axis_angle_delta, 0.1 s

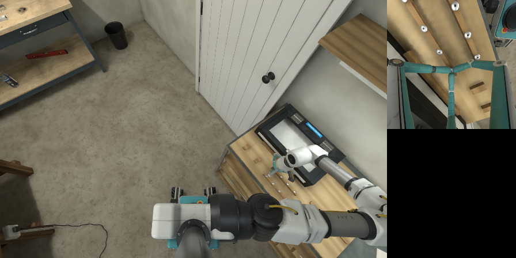R 261 -473 836, -1 1 -100, 41 91 0, 6, tips 0 -8 167, 8 5 168, -9 5 168. Base. Camera 36 -11 1950, 40 1 -92, 1 -100 -1

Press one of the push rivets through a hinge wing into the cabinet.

position: 0.0 0.0 0.0; gripper: 0.0; thumb: 0.0 0.2 -0.1; index: -0.5 -0.3 -0.3; middle: 0.5 -0.2 -0.3
base: 0.0 0.0 0.0
